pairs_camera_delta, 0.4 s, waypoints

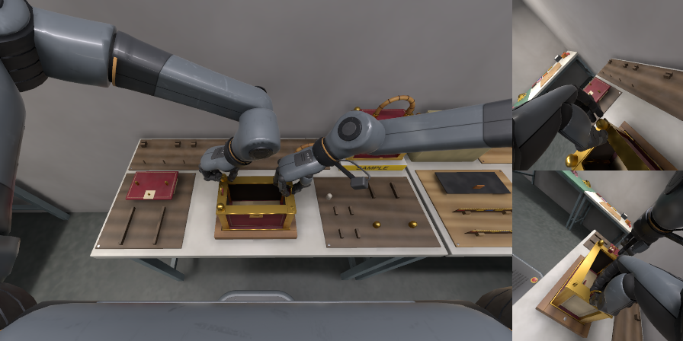R 88 52 548, -1 57 82, -100 -1 0, 0, tips 16 37 123, 24 54 125, 6 52 123, -14 42 57. L -89 13 566, 1 57 82, 97 21 -16, 25, tips 16 -27 123, 25 -68 125, 6 -68 125, -13 -40 67. Base. Head 0 55. Camera 1404, 0 -57 -82

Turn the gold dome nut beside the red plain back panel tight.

R: position x=+1 y=+3 z=+3 rotation rx=-0.1 ry=+0.1 rz=-0.3 grip=+1 thumb thumb_x=+7 thumb_y=+37 thumb_z=-20 index index_x=-2 index_y=-27 index_z=-15 middle middle_x=+0 middle_y=-17 middle_z=-11 ring ring_x=+0 ring_y=-1 ring_z=+0 | L: position x=-1 y=+0 z=+2 rotation rx=+0.0 ry=-24.8 rz=-35.2 grip=+1 thumb thumb_x=+0 thumb_y=-1 thumb_z=+0 index index_x=+0 index_y=+0 index_z=+0 middle middle_x=+0 middle_y=+0 middle_z=+0 ring ring_x=+0 ring_y=+0 ring_z=+0 | base forward=+0 left=+0 turn_left=+0.0 | head pan=+0.1 tilt=+0.0
